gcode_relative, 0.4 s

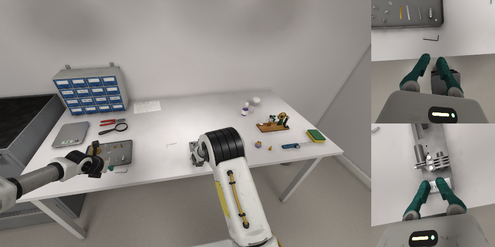R 569 -164 778, 53 -3 -85, -5 -100 1, 11. L 502 251 891, 48 -14 -86, -28 -96 0, 13. Camera 26 -13 1494, 76 -13 -64, -17 -99 0

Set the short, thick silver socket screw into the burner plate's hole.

T1 G91 G1 X0.9 Y0.7 Z3.8
